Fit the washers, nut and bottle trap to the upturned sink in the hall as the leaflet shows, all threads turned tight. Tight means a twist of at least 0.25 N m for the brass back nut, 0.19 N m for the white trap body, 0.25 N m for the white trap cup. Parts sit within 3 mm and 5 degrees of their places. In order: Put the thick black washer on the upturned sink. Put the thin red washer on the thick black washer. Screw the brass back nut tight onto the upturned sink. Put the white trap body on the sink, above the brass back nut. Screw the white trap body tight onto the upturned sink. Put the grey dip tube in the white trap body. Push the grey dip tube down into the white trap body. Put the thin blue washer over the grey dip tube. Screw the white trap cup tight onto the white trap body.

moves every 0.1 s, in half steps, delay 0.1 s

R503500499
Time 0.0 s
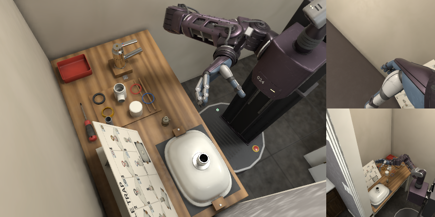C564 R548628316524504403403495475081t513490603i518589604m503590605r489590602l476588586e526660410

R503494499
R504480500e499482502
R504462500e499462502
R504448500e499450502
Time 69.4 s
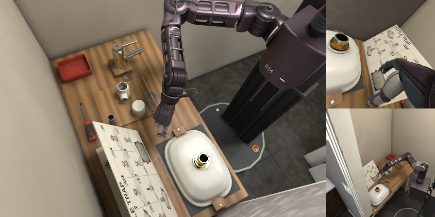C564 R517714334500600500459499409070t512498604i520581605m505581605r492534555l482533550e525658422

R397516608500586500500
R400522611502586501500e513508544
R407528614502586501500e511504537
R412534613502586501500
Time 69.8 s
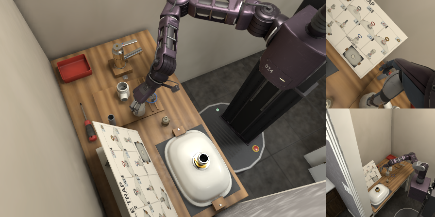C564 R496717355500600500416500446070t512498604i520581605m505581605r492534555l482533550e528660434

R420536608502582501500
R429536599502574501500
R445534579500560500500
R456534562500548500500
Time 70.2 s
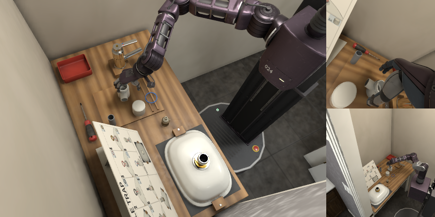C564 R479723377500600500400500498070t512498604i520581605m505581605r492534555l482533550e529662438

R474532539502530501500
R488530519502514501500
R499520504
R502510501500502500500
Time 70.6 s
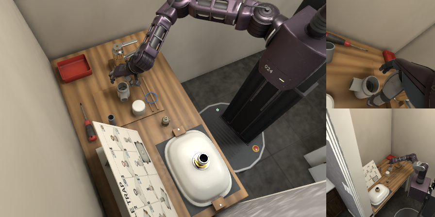C564 R473730386500600500402500522070t512498604i520581605m505581605r492534555l482533550e529665437

hold
hold
R501510498t500504500i500496500m500496500
R501522498t500505500i500495500m500495500e497504490
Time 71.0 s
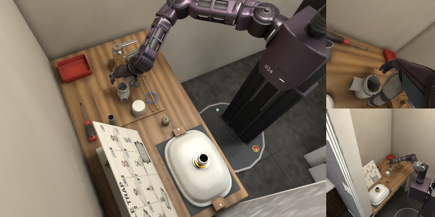C564 R472732386500600500403500523070t512498604i520581605m505581605r492534555l482533550e529665436

R501528498t500505500i500495500m500495500
R503524499t500505500i500495500m500495500
R503516499t500505500i500495500m500495500
R503508499t500505500i500495500m500495500
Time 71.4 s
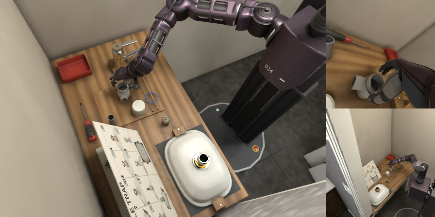C564 R472736386500600500403500523058t513504604i520574605m505575605r492534555l482533550e529666435

Rt500505500i500495500m500495500
Rt500504500i500495500m500495500
Rt500504500i500495500m500495500
Rt500499500i500495500m500495500
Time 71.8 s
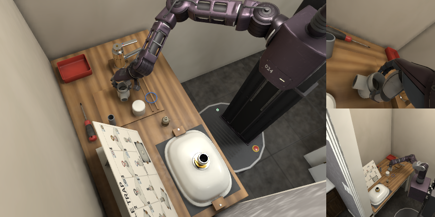C564 R472738386500600500403500523046t513510604i520568605m505568605r492534555l482533550e529667434

Rt500505500i500498500m500499500
Rt501515498i499496499m500496499r500500498l500500499
Rt502524496i499492499m500493498l501500498
Rt502523495i499490498m500490497r500500497
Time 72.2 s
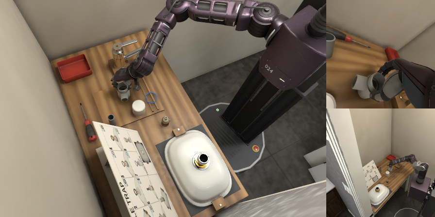C564 R472738386500600500403500523043t513511604i520566605m505567605r492534554l482533549e529667434

Rt502523495i499487498m500487497l501500498
Rr500500498l500500498
R502494501t501523495r500500498l500500498
R502488501r500500498l500500498
R503480499
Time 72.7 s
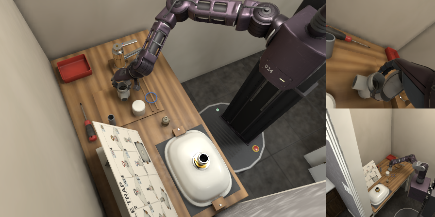C564 R472737386500600500403500523042t513512604i520566605m505566605r492533551l482533546e529667434

R503474499r499500498l500501498
R503472499
R503472499
R503478499r500501499l500501499
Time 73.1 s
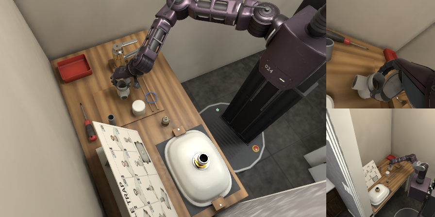C564 R472733386500600500403500523042t512512604i520566605m505566605r491533549l482534544e529665436

R503484499
hold
hold
R502498501r500501499
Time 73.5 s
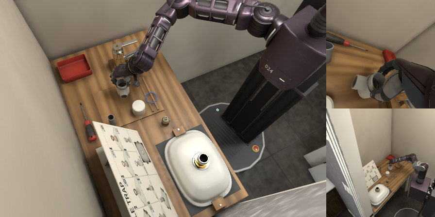C564 R472730386500600500403500523042t512512604i520566605m505566605r492535547l482535543e529664436

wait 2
R509482488500492500500
R516464476500484500500
R533446451500470500500
R548440429500458500500
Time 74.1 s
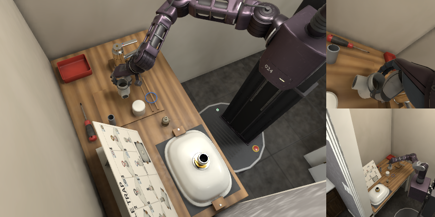C564 R474726383500600500401500516042t512512604i520566605m505566605r492535547l482535543e529663437

R564434405500444500500e495472491
R573434393500434500500
R579434387500430500500
R586438388500428500500
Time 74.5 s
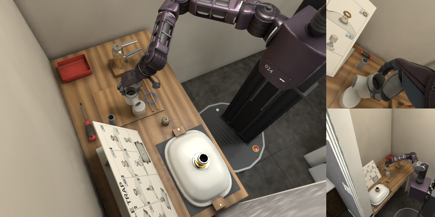C564 R486714365500600501403500477042t512512604i520566605m505566605r492535547l482535543e528659435

R589444389500428500500
R596448389500426500500
R601454392498426499500
R607460394498426499500
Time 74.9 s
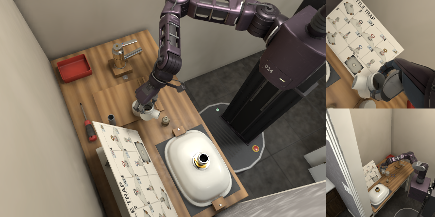C564 R504703343499600501426500433042t512512604i520566605m505566605r492535547l482535543e526656428

R611470400498428499500
R616480404500428500500e495476425
R622488409501428498500e498480418
R625494414500432500500e503488417
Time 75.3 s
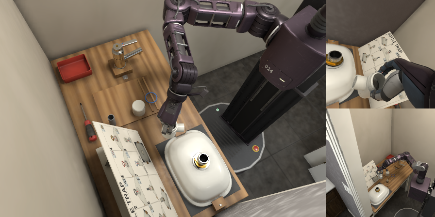C564 R525698323499600500467500406042t512512604i520566605m505566605r492535547l482535543e524653414

R618500420498436499500e506498419
R608504429498442499500e511504418
R588504440501452498500t503524495r500501500
R570512455501464498500
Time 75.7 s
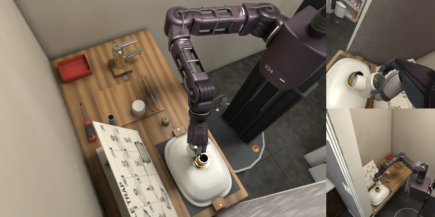C564 R548698308499600500509500400042t512512604i520566605m505566605r492535547l482535543e526651397

R543516472498478499500
R524520488498488499500
R510516497
R504508500
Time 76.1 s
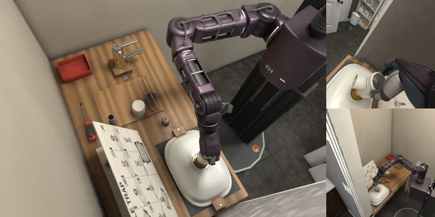C564 R555701303500600500523500403042t513512605i520566605m505566605r492536547l482535543e528654389

hold
hold
hold
R503504499499500502500
R503508499500500504500
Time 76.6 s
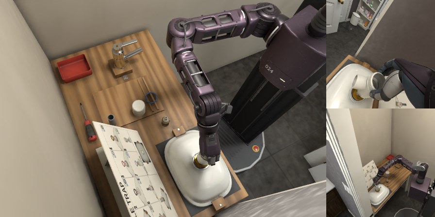C564 R555702303500600499523499403042t514512605i520566605m505566605r492536547l482535543e528655389

R503512499
R504512500
R504512501t501524495
R502510501
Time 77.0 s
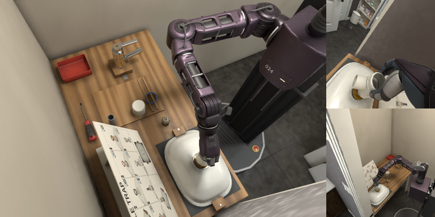C564 R555704303499600500524500403042t513512605i520566605m505566605r492536547l482535543e528656388

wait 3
Rt500518497i499491499m500491498
Rt500506500i500497500m500497500
Rt500499500i500501500m500501500
Rt500497500i500503500m500503500
R502500501t500496500i500505500m500505500
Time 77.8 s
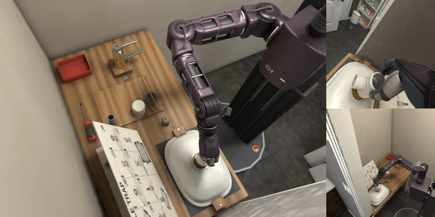C564 R555705303499600500523500403044t514510605i521567605m506567606r492536547l482535543e528657388

Rt499491500i499510500m500509500r500500501l500499501
R504500500t499493500i499507500m500507500r500498505l500498505
Rt499497500r500499504l500499504
R504500500500504500500
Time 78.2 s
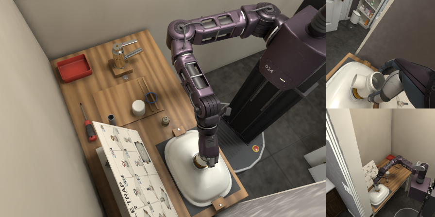C564 R555705303499600500523500403061t513502605i520576605m506575606r492535549l482534545e528657388

R503500499500522500500r500500502l500500501
R502500501500542500500l500500501
R504498500500562500500r500500502l500500501
R504498500499572502500r500500502l501500501
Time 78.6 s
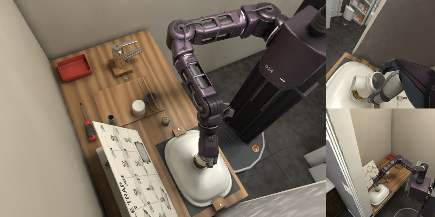C564 R555706303499600500510500400061t513502605i520576605m506576605r492534553l482533548e528656388

R503498497499570502500l501500501e509496471
R503498497500560500500l500500501
R503498499500536500500r500499501l500500501
hold
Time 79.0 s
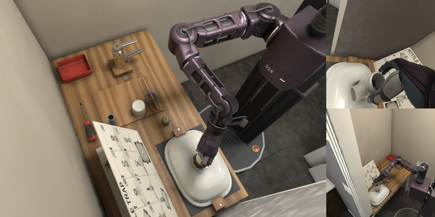C564 R555705303498600501465500406061t513502605i520576605m506576605r492534554l482533549e529656383

R504500501500502500500
hold
hold
Rt500503500i500495500m500495500
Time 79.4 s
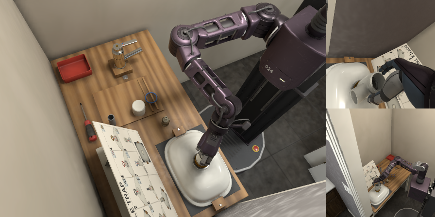C564 R555705303498600500459500409061t513502605i520576605m506576605r492534555l482533550e530656382

hold
Rt500503500i500495500m500495500
Rt500503500i500495500m500495500
Rt500503500i500495500m500495500
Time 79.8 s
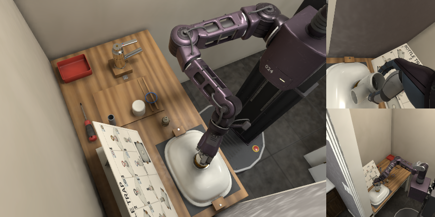C564 R555705303498600501459500409053t513505605i520571605m506571606r492534555l482533550e530656382

Rt500503500i500495500m500495500
Rt500504500i500495500m500495500
Ri500501500m500499500
Rt500499500i500501500
Rt500507499i500495499m499495498
Rt501516498i499490499m499490498r500500498l500500498
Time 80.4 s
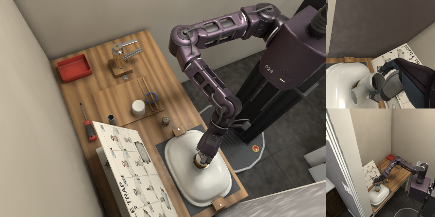C564 R555705303498600501459500409044t513510605i520567605m505566605r492534555l482533550e530656382

Rt501523496i499487498m499487497
Rr500500497l501500498
R504494501t502523496i499487498m500487497l501501498
R504492501r500500498
Rr500500498l500500498
R504492500500488500500
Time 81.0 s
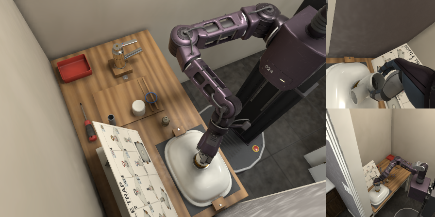C564 R555705303499600501459500409042t513511605i520565605m505565606r492534552l483534546e530656382

R504492500500466500500r500500498l500500498
R502496501500442500500
R500500500500424500500t501524495m500488496r500501498l500501498
R500500500500412500500
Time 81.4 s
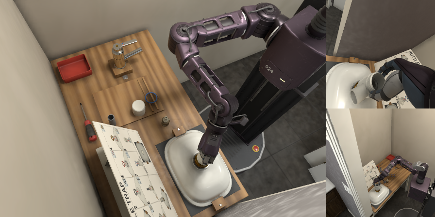C564 R555704303498600501479500402041t513511605i520565605m505564606r492533550l482534544e529656385

R503500499500404500500
R503500499500404500500
R505500498498406499500r499501499e508514475
R504498500498412499500
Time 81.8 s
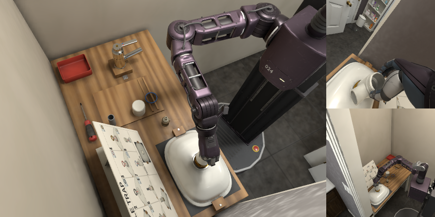C564 R555705303499600500539501408041t513511605i520565605m505564605r492534548l482535543e528657387

R506498500498422499500
R506500500500442500500
R504504500499470502500
R502504501
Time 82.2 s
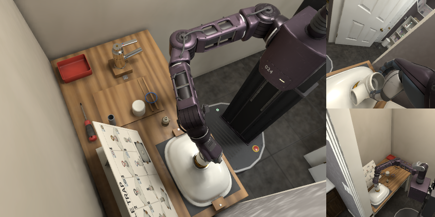C564 R555705303500600498580499440041t513511605i520565605m505564605r491535547l482535543e531661381

R504504501
R502502501500510500500
R503502499500532500500
R502500501502554501500
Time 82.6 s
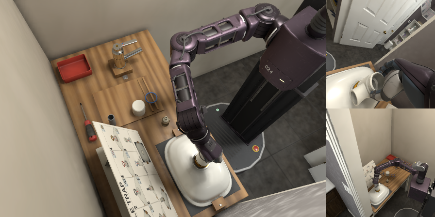C564 R556705303500600498581499442041t512511605i520565605m505564605r491535547l482535543e531662381

R502500501502572501500e485466537
R502502501500576500500
R502502501498572499500
R502500501498554499500t504523496r500501499l500501500
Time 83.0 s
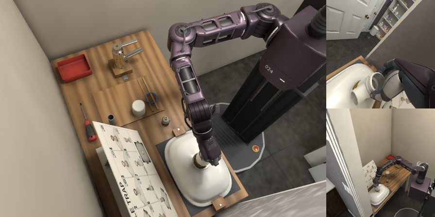C564 R555706303499600499549500413041t512511605i521565605m505565605r491535547l482535543e528656386

R502500501500530500500
hold
hold
hold
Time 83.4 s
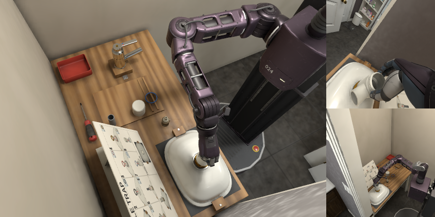C564 R555706303499600499526499404041t512511605i521565605m505565605r491536547l482536543e528653388

R498498499500508504500t502513498i499493499m500493498
R491494496499518508500t500501500i500499500m500499500
R485494494497522512500t499498500i500502500m500502500
R481496493497524512500t498496500i500504500m500504500
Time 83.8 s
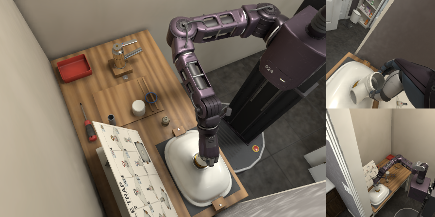C564 R555705302496600499521500402043t514510605i521566605m506565605r491536547l482536543e528652387

R482498491499522513500t498492500i499509500m500510500r500500501l500500501
R485500490499522513500t500485499i499515500m500517500r500499503l500498502
R487510499498522510500t500489500i499513500l501498505
R492520510499524504500r500499505l500499503e499504502
